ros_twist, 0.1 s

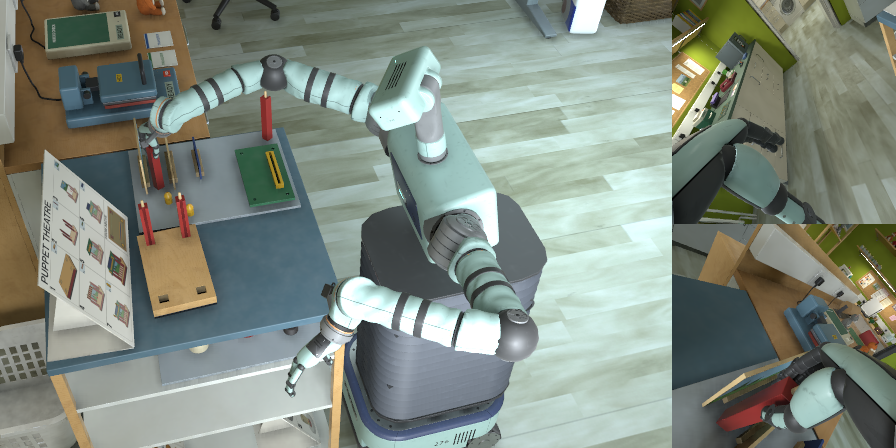R 684 -409 135, 0 0 -100, 44 -90 0, 18, tips 13 22 105, 18 53 106, 4 54 105. L 462 402 203, 0 0 -100, -91 -42 0, 81, tips 13 10 103, 18 -89 104, 3 -90 105. Base. Camera 676 1229 1525, -20 -66 -72, -96 27 3

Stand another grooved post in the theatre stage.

right_twist: {linear: {x: 0.000, y: 0.000, z: 0.000}, angular: {x: 0.00, y: 0.00, z: 0.00}}
right_gripper: {position: 0.003}
right_thumb: {thumb_x: 0.000, thumb_y: 0.000, thumb_z: 0.000}
right_index: {index_x: 0.000, index_y: 0.000, index_z: 0.000}
right_middle: {middle_x: 0.000, middle_y: 0.000, middle_z: 0.000}
left_twist: {linear: {x: 0.000, y: 0.000, z: 0.000}, angular: {x: 0.00, y: 0.00, z: 0.00}}
left_gripper: {position: 0.081}
left_thumb: {thumb_x: 0.000, thumb_y: 0.000, thumb_z: 0.000}
left_index: {index_x: 0.000, index_y: 0.000, index_z: 0.000}
left_middle: {middle_x: 0.000, middle_y: 0.000, middle_z: 0.000}
cmd_vel: {linear: {x: 0.000, y: 0.000}, angular: {z: 0.00}}
